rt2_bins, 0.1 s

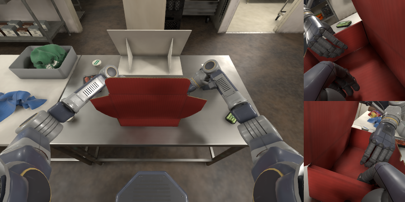R 459 -122 38, -43 15 -89, 4 99 15, 7, tips 20 36 123, 21 56 124, 4 60 124, -12 58 121, -28 59 109. L 463 47 20, -23 -11 -97, -4 99 -11, 29, tips 15 -24 124, 21 -69 125, 4 -68 125, -13 -69 122, -28 -72 109. Base. Head 0 55. Camera 100 0 605, 57 0 -82, 0 -100 0

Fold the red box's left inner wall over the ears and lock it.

0 128 128 128 128 128 128 255 128 128 128 128 128 128 128 128 128 128 128 128 128 128 128 128 128 128 128 128 128 164 128 127 128 128 128 128 128 128 128 128 128 128 128 128 128 128 128 128 128 128
